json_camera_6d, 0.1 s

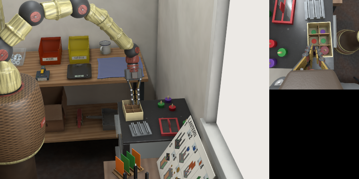R 4 63 2340, 7 99 12, -99 8 -14, 9. Camera 1255, 0 -87 -49
{"arm": {"position": [0.004, 0.063, 2.340], "rotation": [0.148, 0.108, -0.983, -0.987, 0.084, -0.140], "gripper": 0.009}}

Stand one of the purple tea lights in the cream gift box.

{"arm": {"position": [0.003, 0.065, 2.341], "rotation": [0.149, 0.111, -0.982, -0.987, 0.081, -0.141], "gripper": 0.013}}
